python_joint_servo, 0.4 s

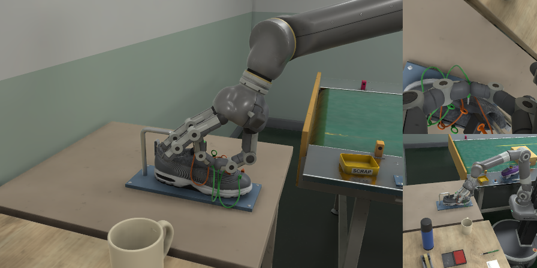R joints 28 11 43 100 -7 59 -47, 620 171 108, 30 33 -90, 70 56 44, 0, tips 0 -12 158, 30 98 175, 0 9 160, -30 100 174. Torso joints 539. Camera 279 761 452, 49 -79 -37, -85 -53 1
arm.servo_j([0.490, 0.199, 0.749, 1.737, -0.115, 1.029, -0.816])
arm.gripper.move(0.000)
arm.move_thumb(0.000, -0.012, 0.158)
arm.move_index(0.030, 0.098, 0.175)
arm.move_middle(0.000, 0.009, 0.160)
arm.move_ring(-0.030, 0.100, 0.174)
torso.move(0.539)

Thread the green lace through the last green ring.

arm.servo_j([0.689, 0.053, 0.742, 1.943, 0.454, 0.853, -1.008])
arm.move_thumb(0.000, 0.006, 0.145)
arm.move_index(0.030, 0.095, 0.177)
arm.move_middle(0.000, -0.019, 0.140)
arm.move_ring(-0.030, 0.095, 0.176)
